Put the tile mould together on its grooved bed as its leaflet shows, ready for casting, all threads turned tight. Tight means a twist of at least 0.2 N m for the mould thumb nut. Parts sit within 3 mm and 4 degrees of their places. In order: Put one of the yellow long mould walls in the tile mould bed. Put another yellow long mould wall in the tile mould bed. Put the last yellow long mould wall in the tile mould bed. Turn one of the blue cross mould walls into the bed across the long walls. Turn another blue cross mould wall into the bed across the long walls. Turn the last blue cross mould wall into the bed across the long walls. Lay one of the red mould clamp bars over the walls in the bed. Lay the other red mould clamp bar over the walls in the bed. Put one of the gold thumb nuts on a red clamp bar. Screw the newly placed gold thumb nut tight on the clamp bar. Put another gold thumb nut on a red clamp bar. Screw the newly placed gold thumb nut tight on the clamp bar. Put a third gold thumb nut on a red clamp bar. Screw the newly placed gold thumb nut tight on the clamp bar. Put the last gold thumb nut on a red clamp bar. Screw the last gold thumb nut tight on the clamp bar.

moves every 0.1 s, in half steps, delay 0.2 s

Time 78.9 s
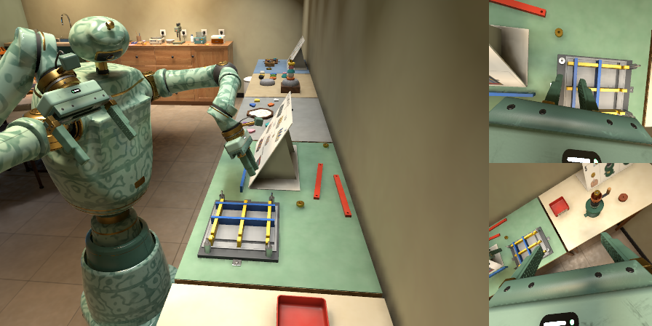C527 R437562395558577473458500409110e360570384 L506623490544589487473500404031e482562568

L503432585497516492500
L503434585499516490500
L503434585499518490500
L503432585497518492500
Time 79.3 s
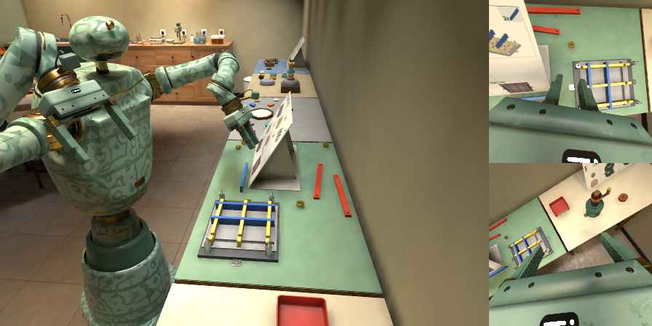C527 R437562395558577473458500409110e360570384 L507608508548585479461499408031e479555592

L503432585496516493500
L502434583496514493500
L502436581496514493500
L502440575497512494500
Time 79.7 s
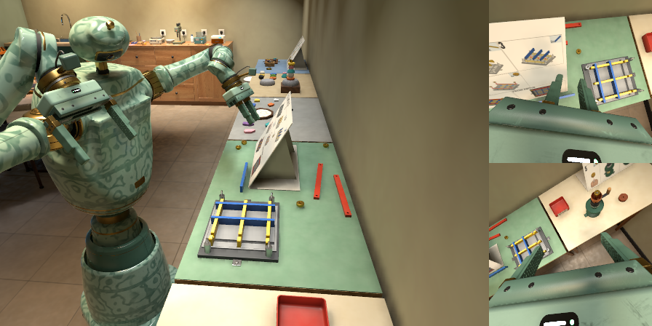C527 R437562395558577473458500409110e360570384 L507593526551581470449500414031e470553614

L502454558499508496500
L502470538499506496500
L502484518
L501494507
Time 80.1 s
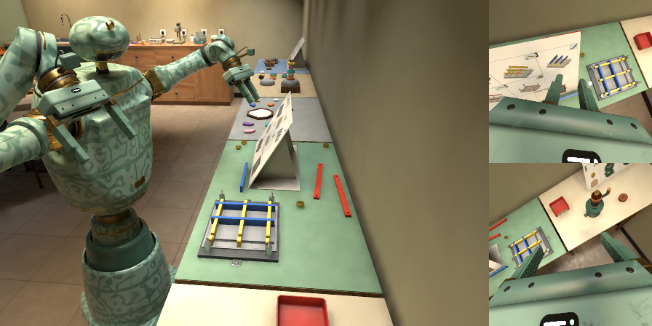C527 R437562395558577473458500409110e360570384 L507581542552577463442500419031e459556629

hold
hold
hold
B499507505
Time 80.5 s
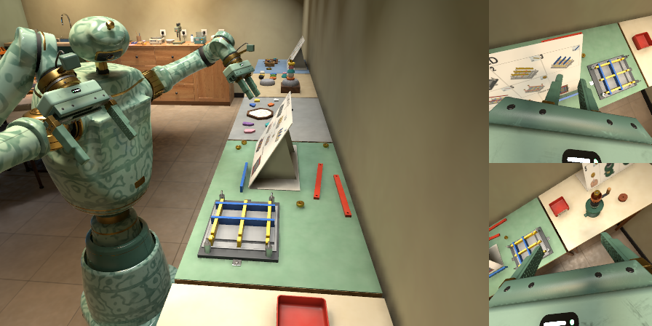C527 R437562395558577473457500409110e360570384 L508579544552577462441500419031e457556631

B498518515
B497529524
B496538532
B495544537
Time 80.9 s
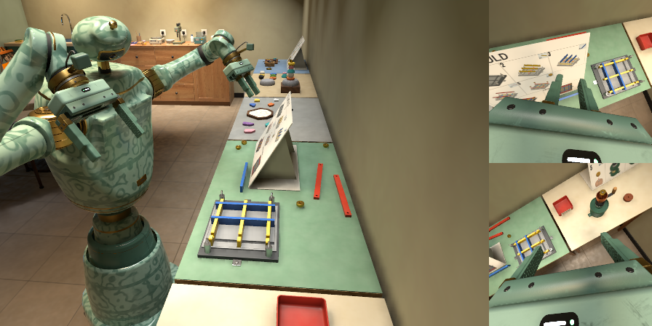C527 R442562402559577475460500408110e364570387 L508579553553577464443501418031e456556637

B495547539
B495545537
B495541534
L498498497 B497533528
